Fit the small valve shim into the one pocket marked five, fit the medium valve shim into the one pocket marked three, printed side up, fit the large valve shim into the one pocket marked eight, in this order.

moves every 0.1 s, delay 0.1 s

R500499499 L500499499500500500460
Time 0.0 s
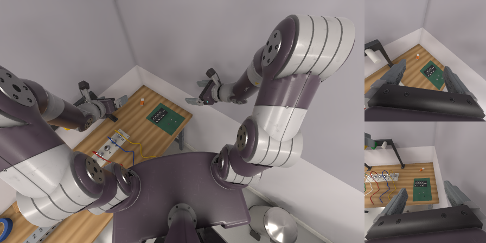C563 R512635360435559548553489584094e546539303 L425636351507562578599489499094e437538277

L506500502500501500460
L514501505499502501460
L523504509498504501482
L530508513498505501500
L535515515498506502500
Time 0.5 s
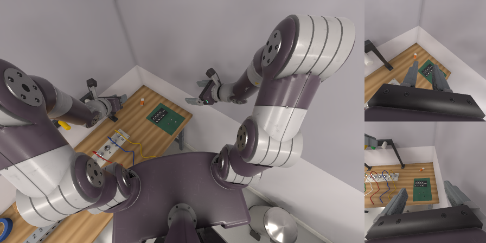C563 R512635360435559548553489584094e546539303 L434638355510564576599491494036e440539281

L538522516497508502500
L539527516497508502500
L537531515497508502500
L535534513497508502500
L533536512496508502500
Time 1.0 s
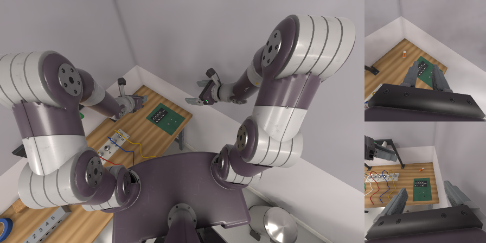C563 R512635360435559548553489584094e546539303 L453653364517569570598495481036e445549296

L531538512496508502500
L528539511497508502500
L526541510497508503500
Re500500501 L524542510497508503500e513537524
Re500500502 L522544509497508502500e511540519
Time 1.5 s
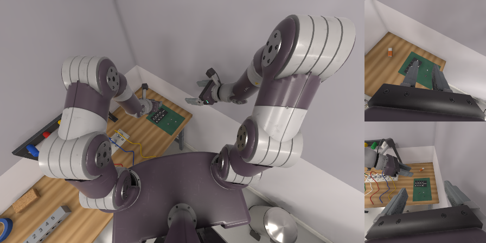C563 R512635360435559548553489584094e546539303 L468675370523575562595498468036e453565312

Re500500502 L520545508497508502500e510541519
Re500500503 L518545508497508502500e510541520
L516546508497508502500
L514547507497508503500
L512547507497508503500
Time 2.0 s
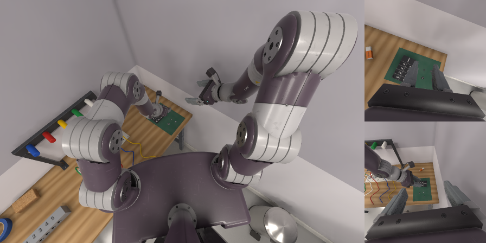C563 R512635360435559548553489584094e546538303 L477700375528580553589499454036e458587323

L510545506497507502500
L508542505498506502500
L505535504498505502500
L503527502498505501500
L501518501499503501500
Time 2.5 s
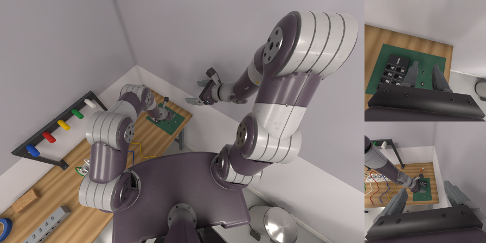C563 R512635359435559548553489584094e546538303 L482721378531583545583500444036e460606329

L499510500
L499504500500501500500
hold
hold
L500499499
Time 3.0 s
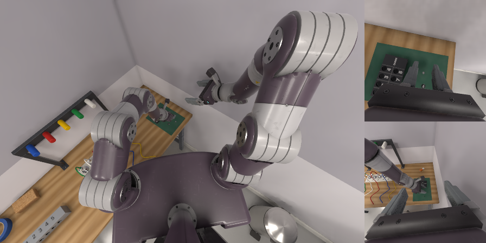C563 R512635360435559548553489584094e546538303 L482724378531584545582500443036e460609329

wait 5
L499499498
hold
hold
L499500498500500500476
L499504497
